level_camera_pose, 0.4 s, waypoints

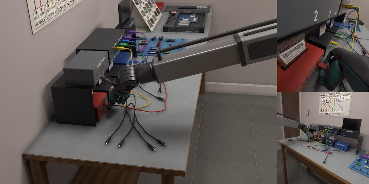R -156 754 1337, -47 88 -4, 10 11 99, 3, tips 17 32 105, 18 67 104, 7 32 69, -8 28 64, -17 31 56. Base. Camera 777, -2 46 89, 100 4 0
R461688584453588496510511599003t500500500i500500500m500500500r500500500l500500500 B500500500

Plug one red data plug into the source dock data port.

R463686584453588495510510599005t500499499i500501500l501500500
